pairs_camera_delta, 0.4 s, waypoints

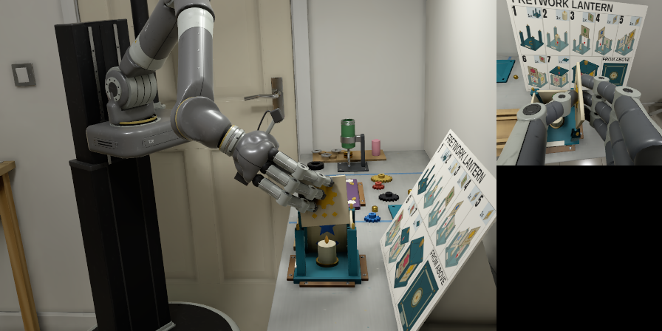R 131 48 1111, 86 51 -10, -25 24 -94, 0, tips 0 -13 176, 30 9 178, 0 9 178, -30 10 177. Base. Camera 568, -7 -96 -28

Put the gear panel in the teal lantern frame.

position x=+0 y=+9 z=+4 rotation rx=+0.1 ry=+0.0 rz=+0.0 thumb thumb_x=+0 thumb_y=+22 thumb_z=-11 index index_x=+0 index_y=-12 index_z=-5 middle middle_x=+0 middle_y=-11 middle_z=-5 ring ring_x=+0 ring_y=-12 ring_z=-6 | base forward=+0 left=+0 turn_left=+0.0
